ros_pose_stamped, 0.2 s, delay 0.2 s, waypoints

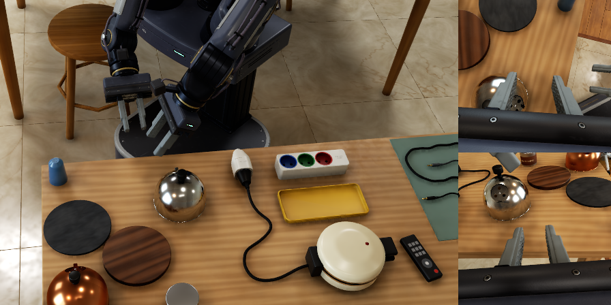R 511 221 83, 52 76 -39, 82 -57 -1, 28. L 553 331 144, 43 -25 -87, -50 -86 0, 47. Camera 1236 963 1161, -56 -36 -74, -63 77 10
right_pose: {position: {x: 0.5110, y: 0.2210, z: 0.0831}, orientation: {x: -0.741, y: -0.384, z: -0.485, w: 0.261}}
right_gripper: {position: 0.0283}
left_pose: {position: {x: 0.5535, y: 0.3307, z: 0.1443}, orientation: {x: 0.933, y: -0.252, z: 0.250, w: 0.065}}
left_gripper: {position: 0.0466}

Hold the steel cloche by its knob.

right_pose: {position: {x: 0.5023, y: 0.2786, z: 0.0831}, orientation: {x: -0.742, y: -0.383, z: -0.484, w: 0.262}}
left_pose: {position: {x: 0.5370, y: 0.3820, z: 0.1543}, orientation: {x: 0.934, y: -0.250, z: 0.249, w: 0.065}}
